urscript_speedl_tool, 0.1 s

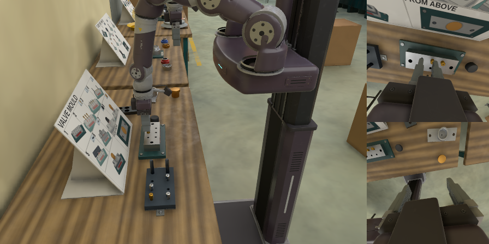R -38 342 1277, 0 100 0, -8 0 100, 94. L -149 574 939, 0 100 0, -7 0 100, 24. Base. Camera 658, -1 51 86, 100 2 0

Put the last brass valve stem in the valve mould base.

speedl(in_tool([0.000, 0.000, 0.000, 0.00, 0.00, 0.00]), a=5) # right
rq_move(0) # right
speedl(in_tool([0.066, -0.227, -0.007, 0.00, 0.00, 0.00]), a=5) # left
rq_move(191) # left
set_base([0.000, 0.000, 0.00])
